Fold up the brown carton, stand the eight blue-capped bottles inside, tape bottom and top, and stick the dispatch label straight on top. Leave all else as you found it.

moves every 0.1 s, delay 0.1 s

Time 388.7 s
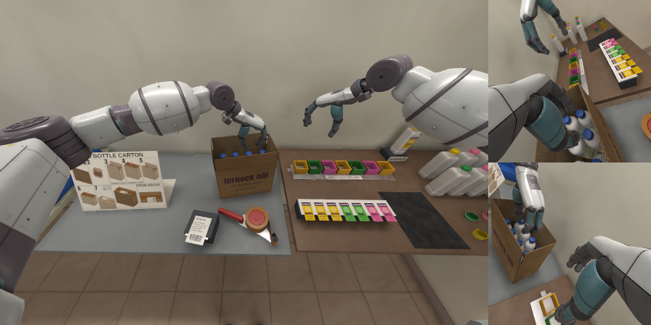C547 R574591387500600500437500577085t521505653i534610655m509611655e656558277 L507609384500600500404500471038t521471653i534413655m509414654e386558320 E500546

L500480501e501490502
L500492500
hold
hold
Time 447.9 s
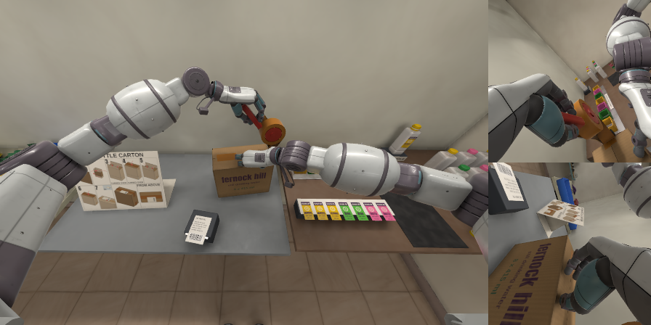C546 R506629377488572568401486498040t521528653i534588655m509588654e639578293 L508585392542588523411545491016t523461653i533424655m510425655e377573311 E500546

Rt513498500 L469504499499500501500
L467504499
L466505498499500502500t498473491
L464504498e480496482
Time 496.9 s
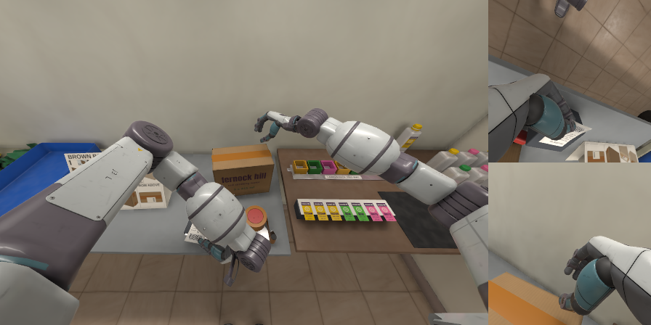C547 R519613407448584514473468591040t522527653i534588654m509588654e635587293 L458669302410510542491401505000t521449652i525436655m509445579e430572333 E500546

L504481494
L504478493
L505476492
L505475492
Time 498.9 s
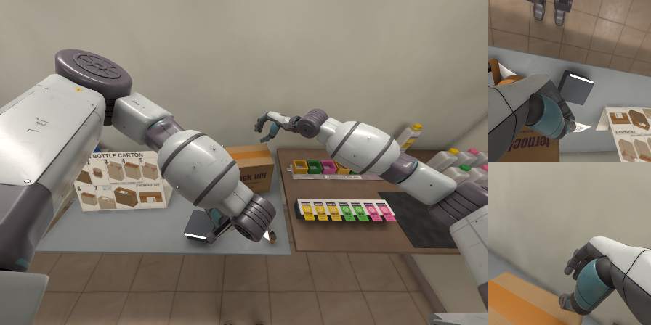C547 R519613407448584514473468591041t522527653i534588654m509588654e635587293 L468628321433526570484403520000t521449652i525435655m509445579e418531335 E500546

L508468540495517496500
L508474543495517495500
L509483547496517495500e467479482
L509491550496517495500e471487484
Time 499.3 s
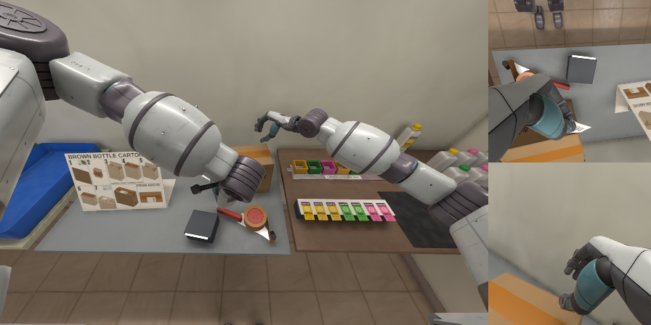C547 R519613407448584514473468591041t522527653i534588654m509588654e635587293 L472615339455536581484407532000t521449652i525436655m509445579e403514327 E500546

L510496552495518495500e475494486
L511499553495518495500e478498489
L511500553495518495500e482501491
L510500552495517495500e485502493
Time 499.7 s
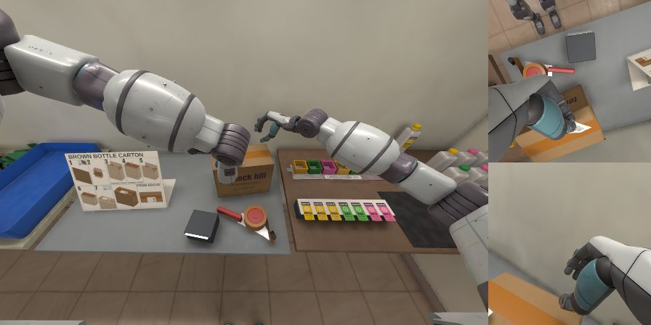C547 R519614407448584514473468591041t522527653i534588654m509588654e635587293 L478613362479545587486411543000t521449652i525436655m509445579e392511322 E500546

L509500549495516495500e490504496
L508501544495514495500e494506498
L507501533497511496500e497505500
L505500521499507498500
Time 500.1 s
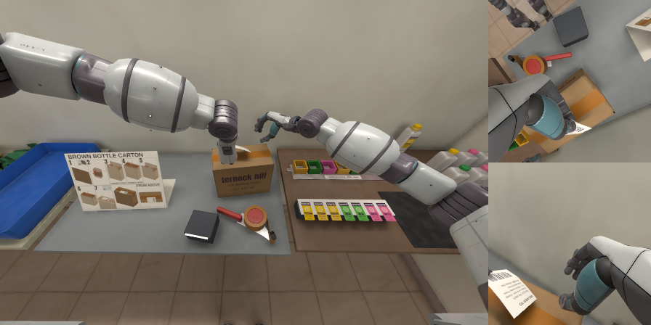C547 R519614407448584514473468591040t522527653i534588654m509588654e635587293 L483613383503552585491415552000t521449652i525436655m509445579e388512320 E500546

L502504508499504499500
hold
hold
hold
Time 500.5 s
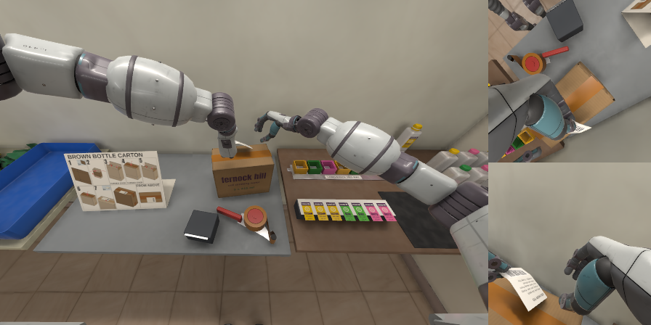C547 R519613406448584514473468591041t522527653i534588654m509588654e635587293 L484612388510553584493416553000t521449652i525436655m509445579e388513319 E500546

hold
hold
R495500500 L500504500
R490500499 L500508500
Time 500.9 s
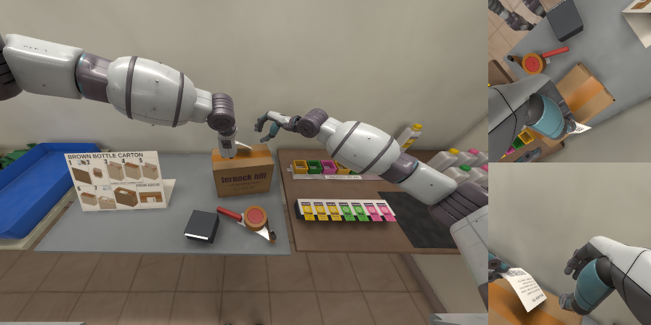C547 R519613407448584514473468591041t522527653i534588654m509588654e635587293 L484613388510553584493416553000t521449652i525436655m509445579e388513320 E500546

R482500499 L500514500
R476500499 L500517500
R473504498 L500519500
R475508498e486508508 L500517500
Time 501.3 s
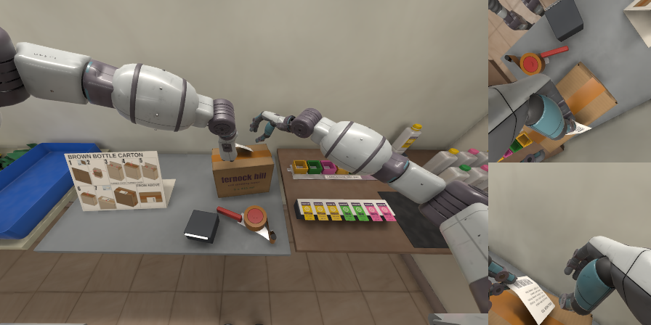C547 R512613406448584514473468591041t522527653i534588654m509588654e631589296 L484618388510553584493416553000t521449652i525436655m509445579e389516321 E500546

R479512498 L500514500
R483514498 L500511500
R488520497 L500507500
R493519499 L500503500
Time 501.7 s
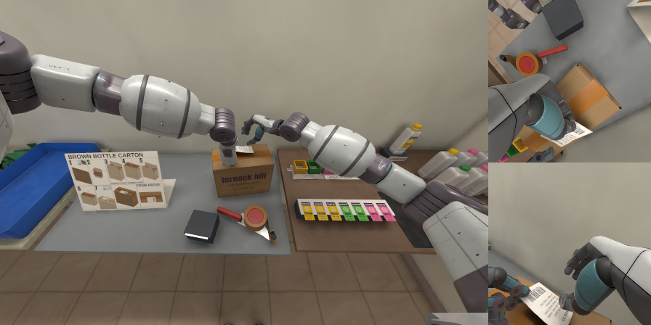C547 R503618405448584514473468591041t522527653i534588654m509588654e625594298 L484625388510553584493416553000t521449652i525436655m509445579e390520322 E500546

R497517500
R499516500
R499513500
R500510500
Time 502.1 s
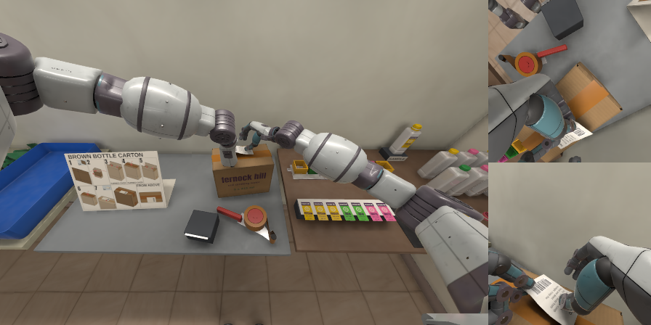C547 R500626405448584514473468591040t522527653i534588654m509588654e623598297 L484625388510553584493416553000t521449652i525436655m509445579e390521322 E500546

R500507499
R500508499t498498501
hold
Rt496494501
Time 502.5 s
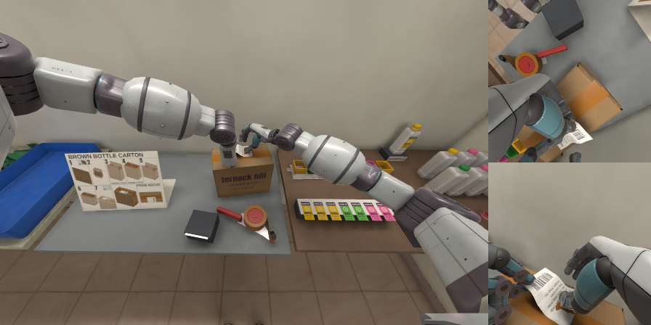C546 R500628405448584514473468591036t524532652i534588654m509588654e622599297 L484625389510553584493416553000t521449652i525436655m509445579e390521323 E500546

R499506501t496492501
Rt495491501
Rt495491501
Rt494490501
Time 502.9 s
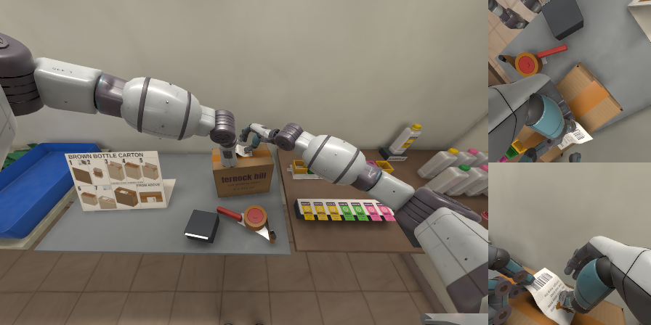C546 R501628405448584514473468591036t524532652i534588654m509588654e622599298 L484626388510553584493416553000t521449652i525436655m509445579e390521323 E500546

hold
Rt494489501 L500499502
Rt493488501
Rt493487502
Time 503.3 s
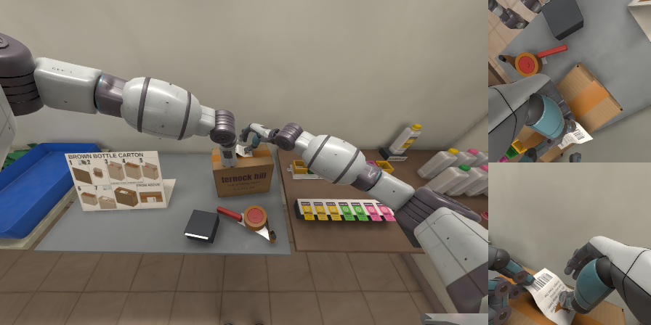C546 R500627405448584514473468591036t523532652i534588654m509588654e622599298 L484625388510553584493416554000t521449652i525435655m509445579e390521323 E500546

Lt506479491i504522490m500499499
R500507500500499500500t493486501 Lt506485495i503515494m500499498
Lt502493498i501508497m500500499
R500508500t493485501 Lt499500500i499501500m500501501
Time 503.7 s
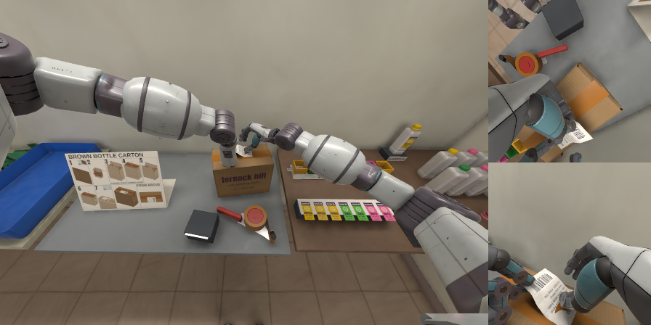C546 R500627405447584514472468591037t522531653i534588654m509588654e622598298 L484625389510553584493416553000t522449652i526435655m509444578e390521323 E500546

Rt492485501 Lt499500500i499500500
Rt492485501 Lt500501500
Rt492484501 Li500500499
Lt501501499i500499499
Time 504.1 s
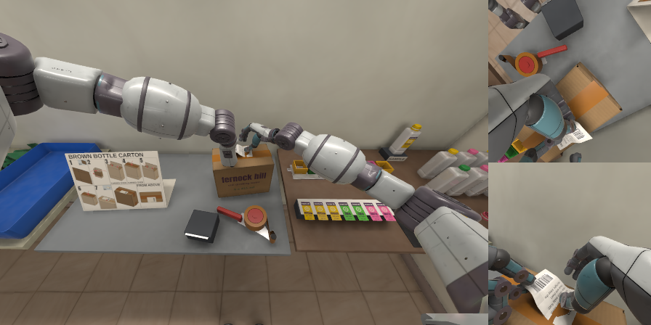C546 R500627405447584513472468591038t522530653i534588654m509588654e623598298 L484625389510553584493416553000t520451653i525433655m509445579e390521323 E500546

Rt492483501 Lt501505499i500495499m500500501
Lt501510500i499489499m500500502
Lt500511501i498486500m500501509
Rt492483500 Lt500506501i498487500m500501506
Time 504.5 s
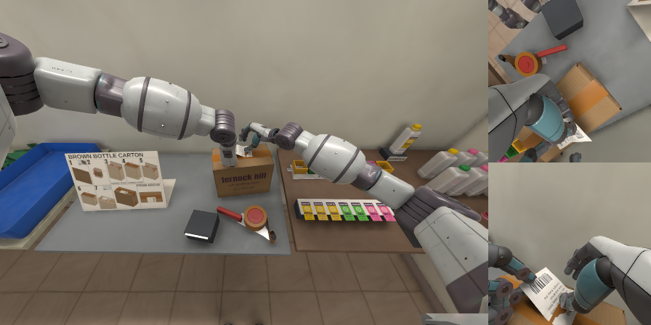C546 R500627405447584513472468591039t522529653i534588654m509588654e622598298 L484625389510553584493416553000t521456652i525429654m509445580e390521323 E500546

Li498491500m500503506
Li499495500m500501505
Li499498501m500501504
Li500500501
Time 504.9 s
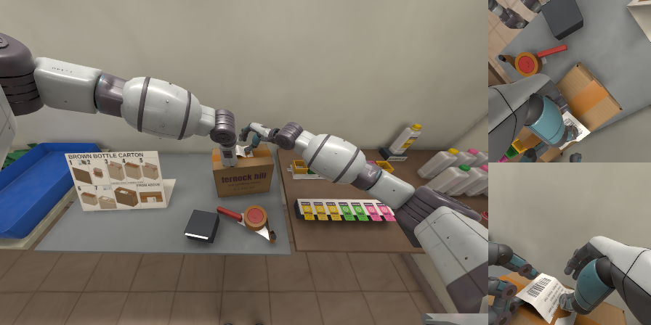C546 R500627405447584513472468591040t522528653i534588654m509588654e622598298 L484625389510553584493416553010t521462653i523416654m509447589e390521323 E500546

Li500502501m500499502
Li500503500
Li500504500m500499502
Li500504500
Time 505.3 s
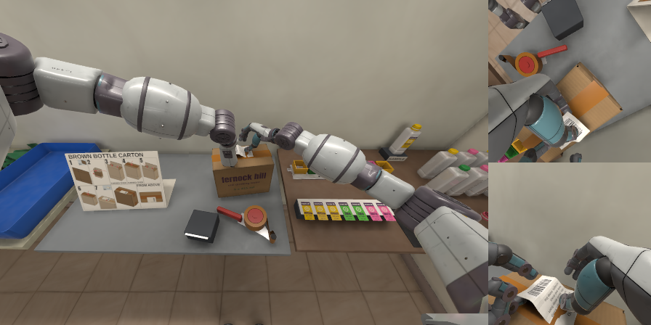C546 R500627405447584513472468591040t521528653i534588654m509588654e622598298 L484625389510553584493416553010t521462653i523417655m509447591e390521323 E500546

Li500504500m500499501
hold
Li500502500
hold
